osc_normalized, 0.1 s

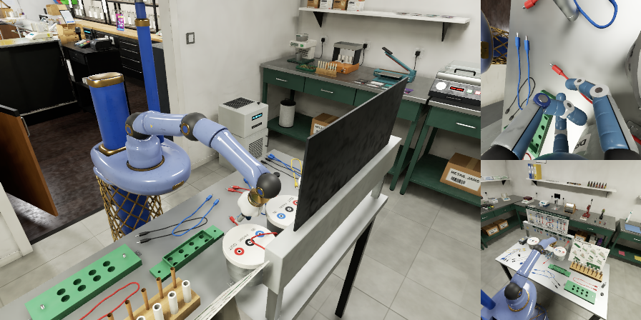R 566 59 75, -53 15 -84, 81 -22 -55, 26, tips 0 28 102, 15 9 147, -15 9 146. Base. Camera 1102 -564 794, -57 64 -51, 75 67 2

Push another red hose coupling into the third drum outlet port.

[0.001, -0.002, -0.017, -0.001, 0.004, 0.001, 0.64, 0.000, 0.000, 0.000, 0.000, 0.000, 0.000, 0.000, 0.000, 0.000, 0.000, 0.000, 0.000]
